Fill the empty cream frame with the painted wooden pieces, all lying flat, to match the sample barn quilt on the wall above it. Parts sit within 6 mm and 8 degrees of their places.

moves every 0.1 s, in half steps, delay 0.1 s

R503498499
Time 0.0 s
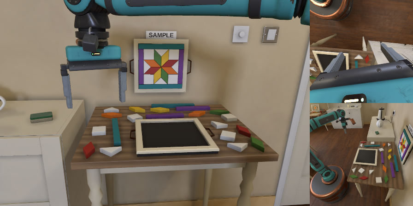C518 R466544379500600500409500460110

B505500500
B518500500
B534500500
B543500500
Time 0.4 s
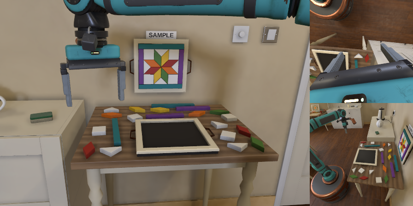C518 R465544383500600500409500460110

B542500500
B532500500
B516500500
R505494494
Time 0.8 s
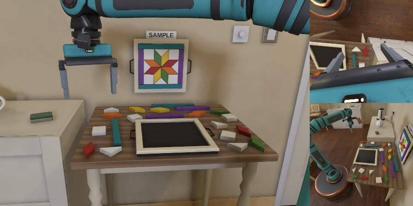C518 R458545399500600500409500460110

hold
hold
hold
hold
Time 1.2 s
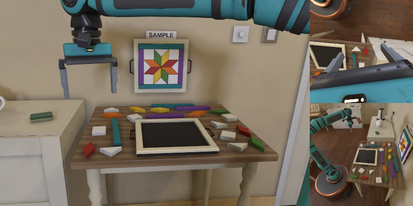C518 R458545398500600500409500460110

hold
E501501
E510515
E527543
E548578
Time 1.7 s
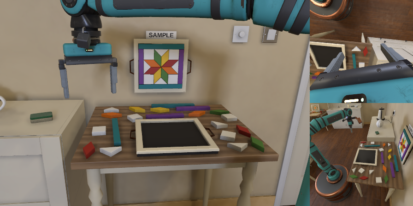C518 R458545398500600500409500460110

E567609
E578627
E579629
E570614
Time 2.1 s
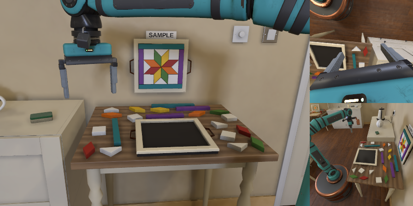C518 R458545398500600500409500460110

E552584
hold
hold
hold
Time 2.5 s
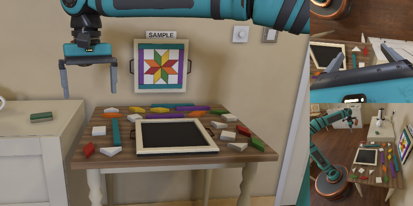C518 R458545398500600500409500460110

hold
hold
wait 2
R504498515500502500460
R505502537500504500460
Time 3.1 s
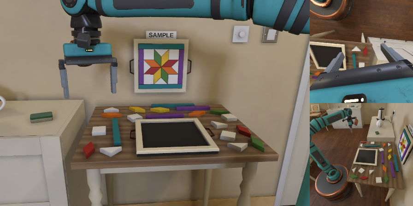C518 R458544399500600500408500460104

R508520576500508500460
R512546610500510500460
R512584637500514500477
R514616654500516500500
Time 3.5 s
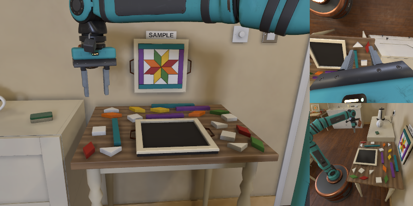C518 R459550412500600499407500464041

R515640661502516501500
R517652662502516501500
R517660654502514501500
R516662640502514501500
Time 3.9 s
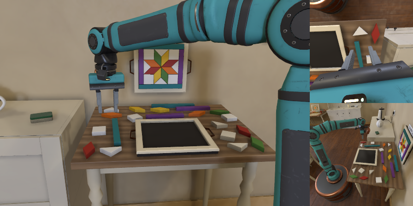C518 R461578444500600499403500475041

R513634607504510501500
R509596572504508501500
R506550536
R503520515
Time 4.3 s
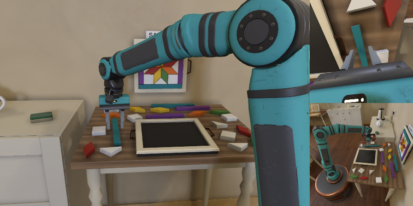C518 R463597459500600499402499480041

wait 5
R502496498
hold
hold
R502496498
hold
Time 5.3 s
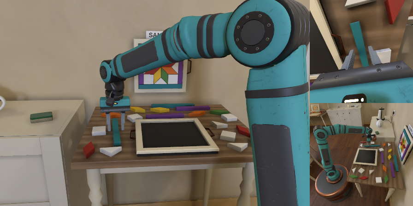C518 R463599460499600500402500480041

hold
R503506495
R504516493500500498500
R504522493
R503522496
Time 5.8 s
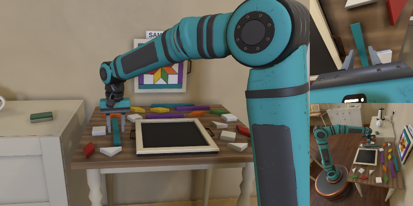C518 R463601459500600500402500480041

R502516498
R502508498500500500460
R502502498
hold
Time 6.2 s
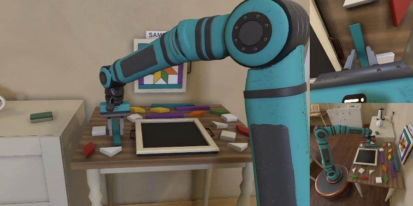C518 R463603459500600500402501480025

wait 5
R502494500
R502472500
R504446499
R518432493500492502500
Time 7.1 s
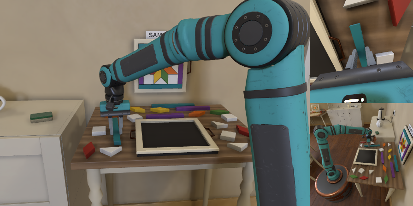C518 R463600459501600500402501480025

R537434487500480502500
R571450476500458500500
R601464468500440500500
R630478459500426500500
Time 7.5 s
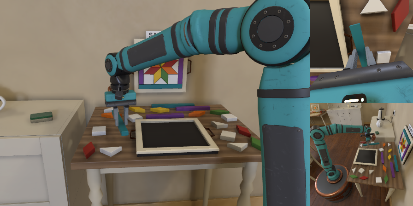C518 R471591457500600500407500464025

R643490455500418500500
R648496451500412500500
R651498451501410498500
R650498451501410499500
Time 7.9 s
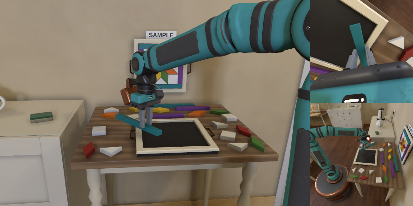C518 R496590449499600500436499423025

R648500453500412497500
R641508454499416498500
R628516459499424498500
R600520469500442498500
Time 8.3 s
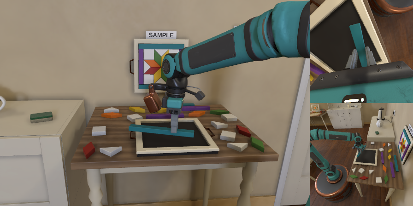C518 R522591441499600500485500401025

R568518478500460498500
R536512490
R514504495500492500500
hold
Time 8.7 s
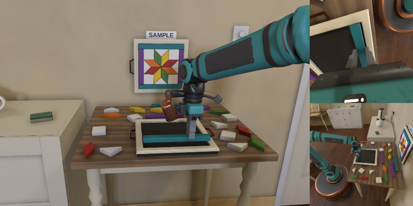C518 R533594437500600500508500400025

hold
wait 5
R498500496
R498508496
R498518496
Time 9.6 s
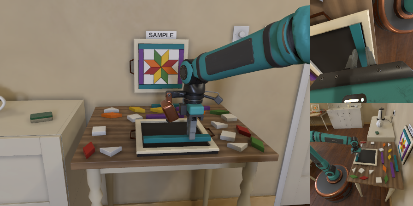C518 R533594437500600500509500400025

R500522498
R500520498
R500514498
R500510496
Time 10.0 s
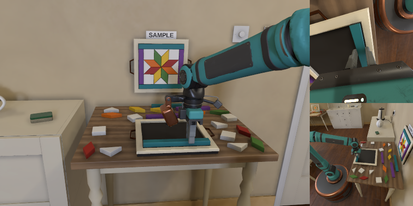C518 R533598437500600500509500400025

R502506496
hold
R502500498
hold
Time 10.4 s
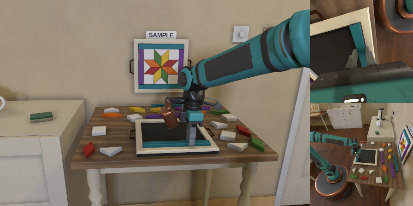C518 R533600436500600500509500400025

hold
R500498498500498500510
R500498498500498500508
hold
hold
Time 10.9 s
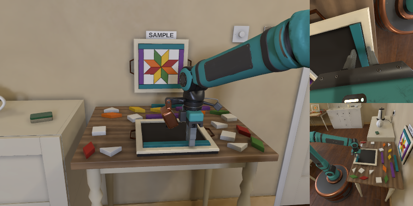C518 R533600436500600500509500400033

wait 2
R500482498
R500466500500500500509
R505458513
R509460533
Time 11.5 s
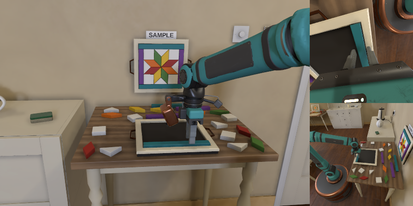C518 R533596436500600500510500400033

R518470566
R523478597
R530488623
R535494638502498500500
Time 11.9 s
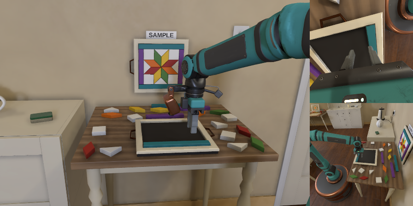C518 R536591449500600499509499400042

R537498644
R538498646
R537498647500498498500
R537498647
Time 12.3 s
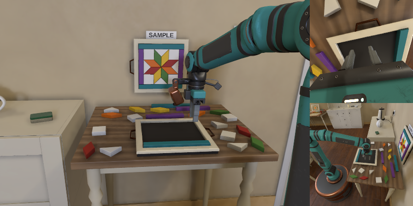C518 R542591475499600500510500401042

R537498647502496498500
R536498647
R535498647
R534498647502498500500
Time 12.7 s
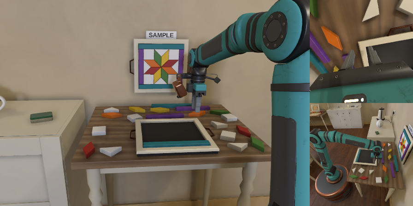C518 R550591505500600500512500401042

R536500646
R536504644
R533516637500498498500
R530528625
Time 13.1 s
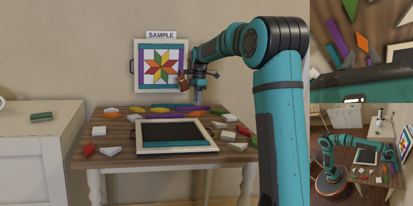C518 R555592528499600499513500401042

R522532596
R516526563
R508512529
R503504510
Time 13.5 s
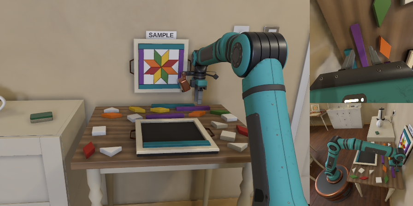C518 R560597545500600499514499401042

R498498500502500500500
R498498498
hold
hold
hold
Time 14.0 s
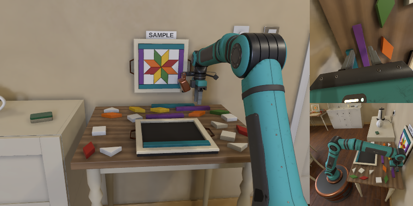C518 R560598545500600500514500401042

R498496498
R496496497
hold
hold
R499496496
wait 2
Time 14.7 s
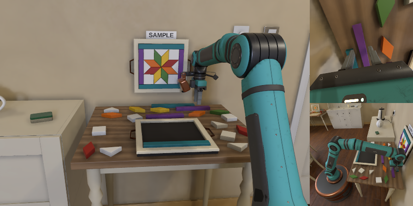C518 R559598545500600500514500401042

R501510496
R501522494
R501528494
R501526496
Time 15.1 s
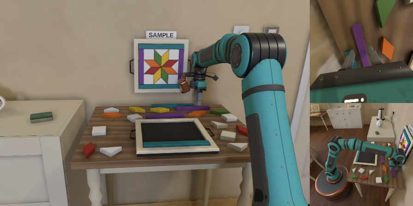C518 R559600545500600500514500401042

R501516496
R499508496500500500460
R498500498
R498498498
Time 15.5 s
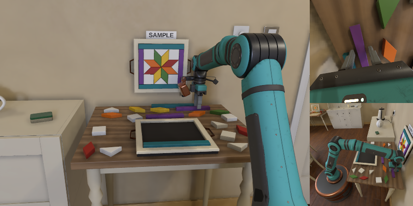C518 R560603544500600500514500401033

hold
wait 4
R500494498
R500470498
R499444496
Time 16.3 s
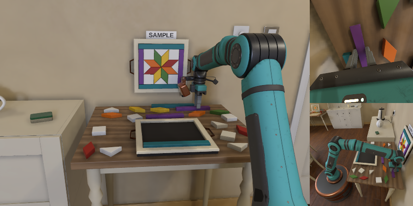C518 R560603544500600499514500401024

R497430481502508500500
R493434463502518500500
R487448428500538500500
R482462396500554500500
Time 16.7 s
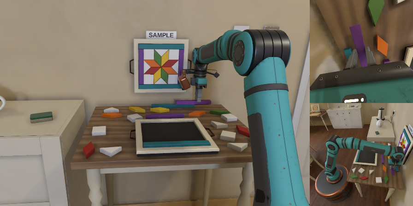C518 R559592539500600500503500400024

R476476367500570500500
R475486351500578500500
R473494346498582500500
R473498345498582501500
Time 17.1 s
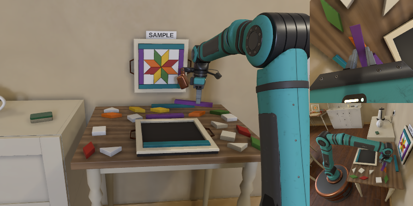C518 R555589518500600500464500407024

R473498345498582501500
R472496345500582500500
R472496345500584500500
R472498349500584500500
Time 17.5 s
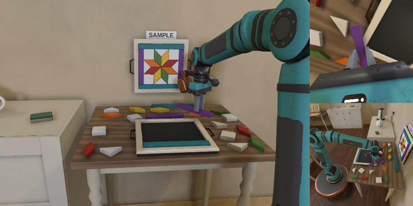C518 R549589487500600500419500441024

R474508355499578502500
R477518370499570502500
R482522398500554500500
R488520430500538500500
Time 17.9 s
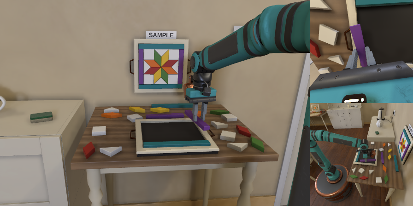C518 R545592464500600500402500482024

R492512464498520500500
R498504484
hold
hold
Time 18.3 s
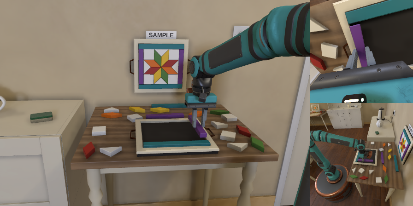C518 R544594459500600499400500491024

hold
hold
hold
R502498500
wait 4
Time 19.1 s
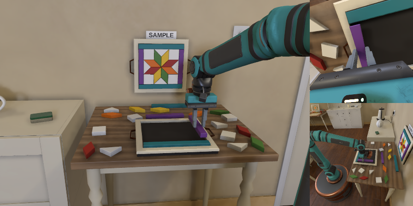C518 R545594459500600500400500490024

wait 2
R502500496502502500500
R505502494
R505504494
R502506496
R500510498
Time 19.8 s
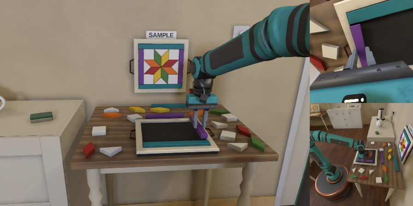C518 R545595459500600500400500491024

R500516498
R502522496
R507524493
R507518493
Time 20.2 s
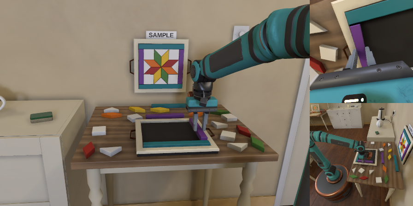C518 R546599458500600500400500491024

R502508496
R500502498
hold
hold
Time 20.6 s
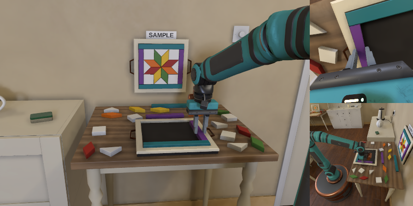C518 R546600458500600500400500491024

R500500498500500500510
R500500498500500500508
hold
hold
hold
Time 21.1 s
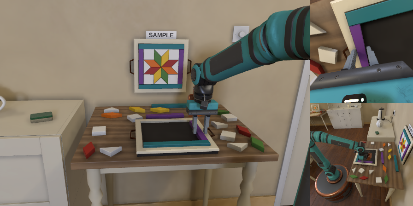C518 R546600458500600500400500491032

hold
R500480498
R502464502500498500540
R503454514502492500540
R505460537500482500540
R506470573500464498523
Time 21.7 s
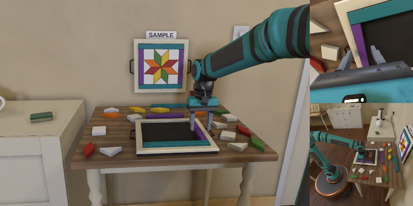C518 R546596459500600500401500490067

R509480610500446498500
R513488639501432496500
R517494655503424497500
R517496661503420497500
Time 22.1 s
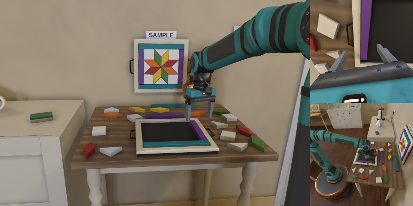C518 R548591476501600500408501461090

R516498663504420498500
R516498665504420498500
R516498665506420497500
R515498665506420498500
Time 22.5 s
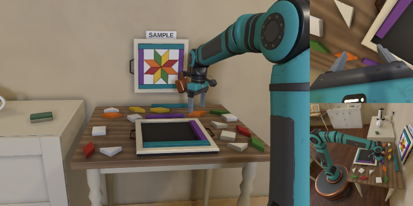C518 R551591509501600503442503418090

R514500663505420497500
R512510655504424498500
R513520641504430499500
R510526608504446499500
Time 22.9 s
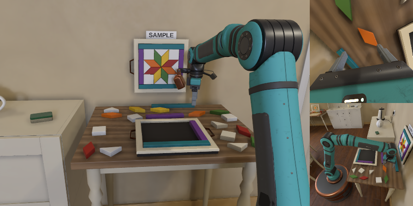C518 R553592535501600505482505402090

R506524572504464500500
R500514536504480500500
hold
hold
